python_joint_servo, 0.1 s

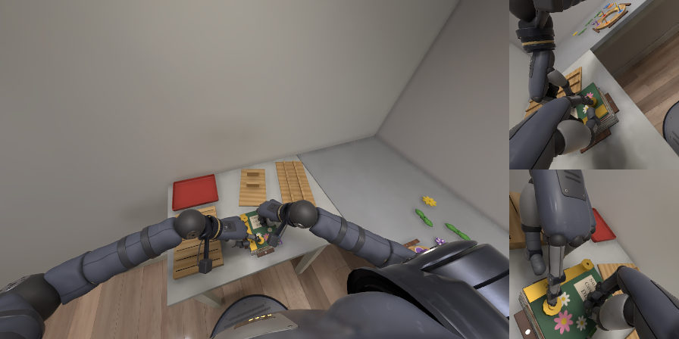R joints -1 42 -31 132 21 -67 22, 378 -152 66, 1 1 -100, 88 47 1, 0, tips 16 43 124, 23 50 125, 7 48 124, -10 43 56, -22 42 51. L joints 48 30 -82 114 58 -55 -11, 340 -36 68, 0 -1 -100, -1 100 -1, 0, tips 33 -78 95, 29 -118 118, 6 -40 64, -10 -38 58, -22 -37 54. Torso joints 810. Base. Camera 124 -24 671, 64 -21 -74, -31 -95 0
right.servo_j([-0.023, 0.732, -0.546, 2.297, 0.374, -1.177, 0.384])
right.gripper.move(0.000)
right.move_thumb(0.016, 0.043, 0.124)
right.move_index(0.023, 0.050, 0.125)
right.move_middle(0.007, 0.048, 0.124)
right.move_ring(-0.010, 0.043, 0.056)
right.move_little(-0.022, 0.042, 0.051)
left.servo_j([0.832, 0.526, -1.425, 1.995, 1.014, -0.957, -0.191])
left.gripper.move(0.000)
left.move_thumb(0.033, -0.078, 0.095)
left.move_index(0.029, -0.118, 0.118)
left.move_middle(0.006, -0.040, 0.064)
left.move_ring(-0.010, -0.038, 0.058)
left.move_little(-0.022, -0.037, 0.054)
torso.move(0.810)
base.move(0.000, 0.000, 0.000)

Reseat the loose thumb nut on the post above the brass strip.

right.servo_j([-0.025, 0.731, -0.550, 2.286, 0.373, -1.175, 0.380])
right.move_thumb(0.017, 0.055, 0.119)
right.move_index(0.022, 0.044, 0.123)
right.move_middle(0.006, 0.043, 0.121)
right.move_ring(-0.010, 0.043, 0.055)
left.servo_j([0.819, 0.575, -1.430, 2.039, 1.006, -0.957, -0.191])
left.move_index(0.028, -0.109, 0.122)
left.move_ring(-0.010, -0.038, 0.059)
